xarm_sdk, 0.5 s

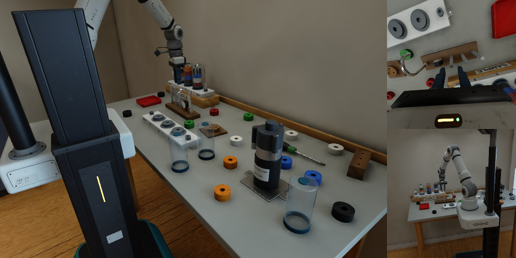R 272 -475 162, 0 1 -100, 99 -13 0, 30. Base. Camera -808 3 465, 80 -41 -44, -48 -88 -6
arm.set_servo_cartesian([271.8, -475.4, 162.0, -179.7, -0.4, 82.7])
arm.set_gripper_position(235)
base.move(0.0, 0.0, 0.0)

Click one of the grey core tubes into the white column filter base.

arm.set_servo_cartesian([271.5, -475.9, 140.5, -179.7, -0.4, 82.7])
